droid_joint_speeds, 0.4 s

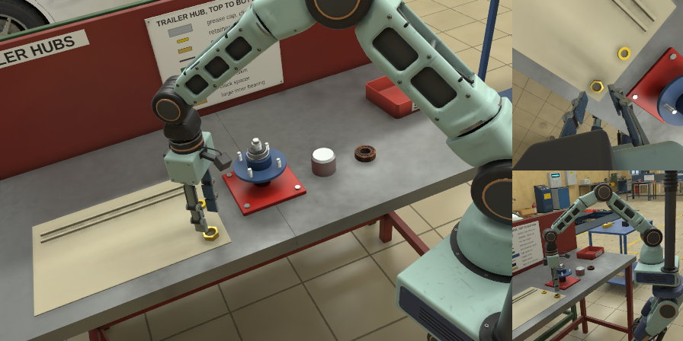R joints -21 40 14 88 -12 53 3, 505 286 921, 0 0 -100, 59 -81 0, 50. Torso joints 358. Base. Camera -215 567 1619, 68 -39 -62, -59 -80 -13

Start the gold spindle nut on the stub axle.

[0.04, 0.05, 0.06, 0.02, -0.05, -0.06, -0.22, 0.64, 0.000, 0.000, 0.000, 0.000]
